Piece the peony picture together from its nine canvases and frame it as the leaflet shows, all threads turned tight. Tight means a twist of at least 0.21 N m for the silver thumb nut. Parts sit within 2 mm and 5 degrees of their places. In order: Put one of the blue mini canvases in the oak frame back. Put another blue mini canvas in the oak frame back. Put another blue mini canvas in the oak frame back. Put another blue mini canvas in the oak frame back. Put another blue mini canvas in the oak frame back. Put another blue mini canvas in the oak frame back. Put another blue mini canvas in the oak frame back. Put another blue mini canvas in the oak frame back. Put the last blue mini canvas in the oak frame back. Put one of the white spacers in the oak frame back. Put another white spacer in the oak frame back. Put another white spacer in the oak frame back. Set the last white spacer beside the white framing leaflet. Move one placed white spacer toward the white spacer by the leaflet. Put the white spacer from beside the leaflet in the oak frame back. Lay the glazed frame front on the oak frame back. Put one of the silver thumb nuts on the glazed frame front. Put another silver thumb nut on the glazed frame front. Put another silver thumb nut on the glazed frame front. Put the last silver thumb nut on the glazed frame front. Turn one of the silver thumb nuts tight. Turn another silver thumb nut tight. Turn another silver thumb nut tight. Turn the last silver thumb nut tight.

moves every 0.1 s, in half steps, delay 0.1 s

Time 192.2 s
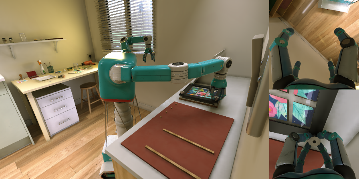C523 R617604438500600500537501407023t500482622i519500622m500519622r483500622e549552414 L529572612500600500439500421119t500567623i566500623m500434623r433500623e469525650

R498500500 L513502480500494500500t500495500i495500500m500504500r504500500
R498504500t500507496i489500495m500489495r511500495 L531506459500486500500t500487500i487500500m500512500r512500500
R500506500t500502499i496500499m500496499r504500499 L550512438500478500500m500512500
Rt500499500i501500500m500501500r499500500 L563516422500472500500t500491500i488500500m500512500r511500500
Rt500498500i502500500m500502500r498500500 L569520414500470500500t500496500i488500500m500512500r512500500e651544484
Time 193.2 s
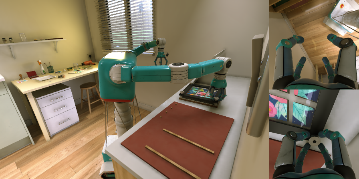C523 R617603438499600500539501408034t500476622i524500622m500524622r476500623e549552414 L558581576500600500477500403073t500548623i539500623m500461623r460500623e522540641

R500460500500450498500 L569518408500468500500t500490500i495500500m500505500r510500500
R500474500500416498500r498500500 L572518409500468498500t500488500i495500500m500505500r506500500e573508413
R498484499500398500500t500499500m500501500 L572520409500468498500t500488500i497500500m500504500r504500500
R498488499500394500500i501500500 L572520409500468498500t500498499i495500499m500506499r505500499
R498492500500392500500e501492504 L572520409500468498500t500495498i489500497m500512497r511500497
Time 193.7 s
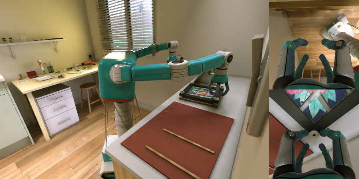C523 R617596437500600500587500451041t500472623i527500623m500527623r473500623e549549414 L578587551499600501508501400047t500531623i529500623m500471623r471500623e545544617

R498494500500390500500 L572518409500468498500t500498500i499500500m500502500r502500500
R500494498500392498500 L572518411500468498500t500492499i495500499m500505498r506500498
R498496500500392500500 L572520411500470498500t500499501i504500502m500495502r495500502
R498496500500390500500 L569520414500470498500t500499500m500496501r495500501
R498496500500390500500 L563520422499472496500t500501501i504500501
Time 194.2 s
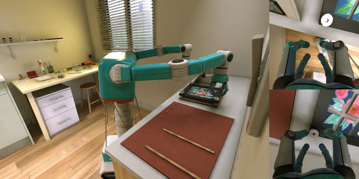C523 R617596438500600500587500550042t500472623i528500623m500528623r472500623e549548415 L598593526499600501537501407038t500527623i525500623m500476622r476500622e555547586

R498496499500390500500 L547520442499480496500
R500496500501392498500e502496501 L530520465500488498500r499500500
R500498502500390498500 L514510484
R498496500500390498500 L503500495500498498500
R496498501500392500500
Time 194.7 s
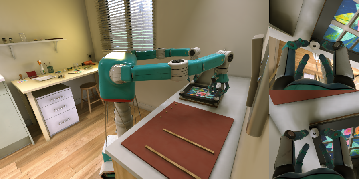C523 R617596437500600500500500600042t500472623i528500623m500528623r472500623e549548415 L608598514500600501550501413041t500528623i528500623m500473623r472500623e554549562

R498498499500392500500
R500500498500390500500e501496504
R500500500500392498500
R498500500500396498500 L498498500
R498504499500406500500
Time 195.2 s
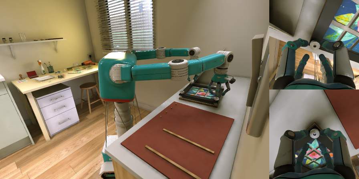C523 R617596437500600500415500552042t500472623i528500623m500528623r472500623e549548415 L608598515500600501550500413041t500528623i528500623m500473623r472500623e554549562

R500504500500426500500
R498506500500450500500
R498504500500474500500
hold
R498496500
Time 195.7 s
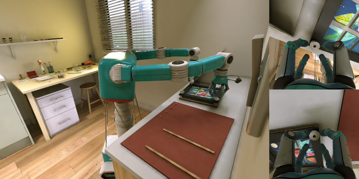C523 R617598437499600500400499505042t500472623i528500623m500528623r472500623e549550415 L608598515500600501550501413041t500528623i528500623m500473623r472500623e554549562

hold
hold
hold
hold
hold
